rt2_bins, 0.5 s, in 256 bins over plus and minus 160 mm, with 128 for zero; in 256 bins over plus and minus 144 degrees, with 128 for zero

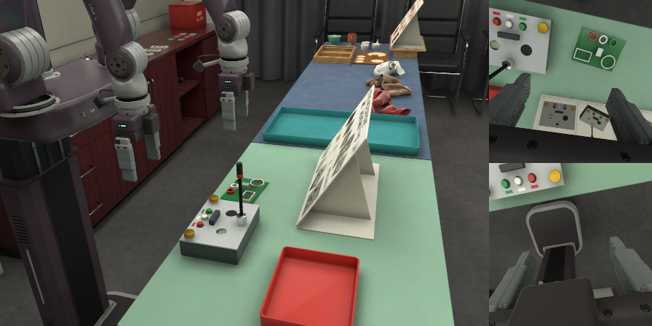R 307 -170 1036, 0 0 -100, 0 -100 0, 94. L 439 79 1061, 0 0 -100, 0 100 0, 94. Base. Camera 778 -904 1451, -28 85 -45, 95 30 -3

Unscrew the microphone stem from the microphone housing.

0 128 128 128 128 128 128 0 128 128 128 128 128 128 0 194 72 135
